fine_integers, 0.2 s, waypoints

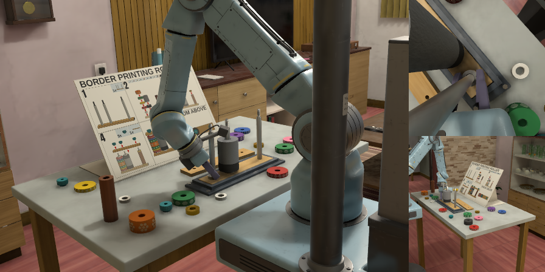R 389 11 34, -29 -50 -82, -87 49 0, 26. Base. Camera -436 779 489, 71 -64 -30, -68 -73 -5
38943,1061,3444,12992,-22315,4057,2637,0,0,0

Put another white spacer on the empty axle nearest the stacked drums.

38938,1063,3439,13093,-22264,4088,4142,2,13,0
